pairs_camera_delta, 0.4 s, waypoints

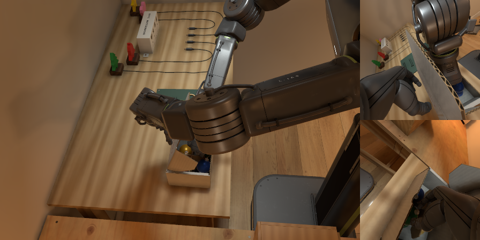R 78 90 1093, 9 27 96, -32 92 -23, 13, tips 13 22 105, 13 57 105, 6 37 62, -8 34 56, -18 33 50. L -26 46 986, 18 79 58, -8 60 -80, 25, tips 12 -13 104, 12 -66 105, 5 -37 62, -8 -34 56, -18 -33 50. Base. Camera 983, -10 -62 -78

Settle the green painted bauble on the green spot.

R: position x=+0 y=-1 z=+4 rotation rx=-0.1 ry=-0.1 rz=+0.0 grip=+1 thumb thumb_x=+0 thumb_y=+0 thumb_z=+0 index index_x=-1 index_y=+0 index_z=+0 middle middle_x=+0 middle_y=+0 middle_z=-1 ring ring_x=+0 ring_y=+0 ring_z=+0 little little_x=+0 little_y=+0 little_z=+0 | L: position x=+0 y=+0 z=+0 grip=-1 thumb thumb_x=+0 thumb_y=+0 thumb_z=+0 middle middle_x=+0 middle_y=+0 middle_z=+0 ring ring_x=+0 ring_y=+0 ring_z=+0 little little_x=+0 little_y=+0 little_z=+0 | base forward=+0 left=+0 turn_left=+0.0
